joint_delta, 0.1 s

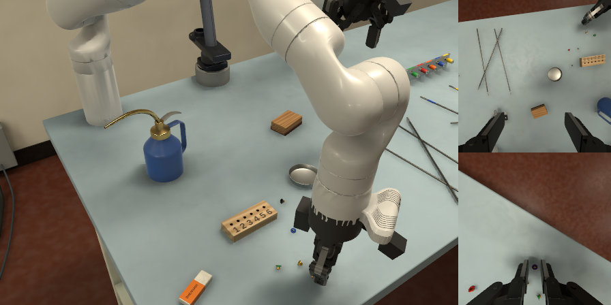R joints 23 66 15 46 -14 70 26, 703 -122 37, 0 0 -100, 61 -79 0, 19. L joints 14 25 -26 85 12 73 138, 452 85 266, 0 0 -100, 0 -100 0, 85. Camera 992 -425 577, -71 34 -62, 44 90 0

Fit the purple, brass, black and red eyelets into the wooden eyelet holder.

R500505499503500492501500
